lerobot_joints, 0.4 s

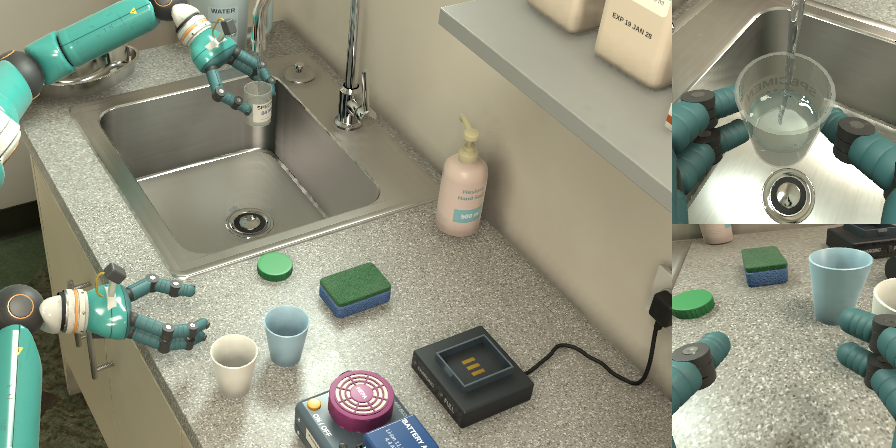R joints 65 16 -61 133 -19 -87 144, 423 130 974, 83 53 -21, 54 -84 1, 65, tips 0 -42 145, 12 41 147, -12 41 147. L joints -21 61 70 94 -66 74 -136, 346 625 1009, 80 -29 -53, -34 -94 -1, 40, tips 0 29 145, 12 -29 147, -12 -28 146. Torso joints 413. Camera 859 -858 2015, -18 75 -63, 96 27 5
{"right_j1.pos": 64.8, "right_j2.pos": 15.7, "right_j3.pos": -61.2, "right_j4.pos": 132.5, "right_j5.pos": -18.5, "right_j6.pos": -86.5, "right_j7.pos": 143.8, "right_grip.pos": 52, "right_thumb_x.pos": 0.0, "right_thumb_y.pos": -41.7, "right_thumb_z.pos": 145.2, "right_index_x.pos": 11.5, "right_index_y.pos": 40.7, "right_index_z.pos": 146.8, "right_middle_x.pos": -11.5, "right_middle_y.pos": 40.9, "right_middle_z.pos": 146.6, "left_j1.pos": -20.6, "left_j2.pos": 60.6, "left_j3.pos": 69.8, "left_j4.pos": 94.3, "left_j5.pos": -66.4, "left_j6.pos": 73.7, "left_j7.pos": -136.3, "left_grip.pos": 31, "left_thumb_x.pos": 0.0, "left_thumb_y.pos": 28.5, "left_thumb_z.pos": 145.1, "left_index_x.pos": 11.5, "left_index_y.pos": -28.6, "left_index_z.pos": 146.6, "left_middle_x.pos": -11.5, "left_middle_y.pos": -27.8, "left_middle_z.pos": 146.3, "t1.pos": 412.9}

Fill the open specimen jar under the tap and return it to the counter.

{"right_j1.pos": 64.8, "right_j2.pos": 15.7, "right_j3.pos": -61.2, "right_j4.pos": 132.6, "right_j5.pos": -18.5, "right_j6.pos": -86.6, "right_j7.pos": 143.8, "right_grip.pos": 52, "right_thumb_x.pos": 0.0, "right_thumb_y.pos": -42.0, "right_thumb_z.pos": 145.2, "right_index_x.pos": 11.5, "right_index_y.pos": 41.2, "right_index_z.pos": 146.8, "right_middle_x.pos": -11.5, "right_middle_y.pos": 41.4, "right_middle_z.pos": 146.7, "left_j1.pos": -20.9, "left_j2.pos": 60.1, "left_j3.pos": 70.5, "left_j4.pos": 94.1, "left_j5.pos": -66.1, "left_j6.pos": 74.4, "left_j7.pos": -136.9, "left_grip.pos": 20, "left_thumb_x.pos": 0.0, "left_thumb_y.pos": 12.4, "left_thumb_z.pos": 140.1, "left_index_x.pos": 11.5, "left_index_y.pos": -13.8, "left_index_z.pos": 142.7, "left_middle_x.pos": -11.5, "left_middle_y.pos": -15.4, "left_middle_z.pos": 143.5, "t1.pos": 412.9}
